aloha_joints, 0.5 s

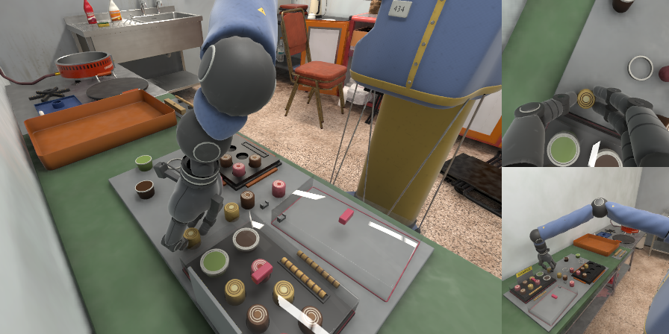R joints 103 -7 -129 60 -72 18 -49, 944 53 55, 12 -27 -96, -91 -42 0, 26, tips 0 -26 177, 15 23 178, -15 24 178. Torso joints 660. Camera 1048 424 490, -46 -66 -60, -81 59 -2
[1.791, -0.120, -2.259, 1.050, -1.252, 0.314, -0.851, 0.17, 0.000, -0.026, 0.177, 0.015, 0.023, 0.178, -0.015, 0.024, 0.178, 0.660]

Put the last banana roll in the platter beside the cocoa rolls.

[1.879, -0.060, -2.247, 1.204, -1.224, 0.300, -0.888, 0.07, 0.000, -0.020, 0.175, 0.015, 0.020, 0.177, -0.015, 0.020, 0.177, 0.660]
